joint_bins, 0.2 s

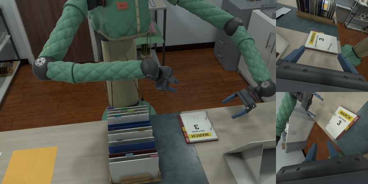R joints 64 39 -73 106 95 -57 23, 731 19 274, -4 71 -71, 54 -58 -61, 34. L joints 58 44 -71 67 129 -79 82, 857 283 127, -23 -81 -54, -96 27 0, 110. Torso joints 779. Base. Camera 1575 -504 1012, -74 28 -62, 38 92 -3

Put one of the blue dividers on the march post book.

136 134 124 129 128 109 110 80 128 128 128 128 128 128 128 255 129 128 128 128
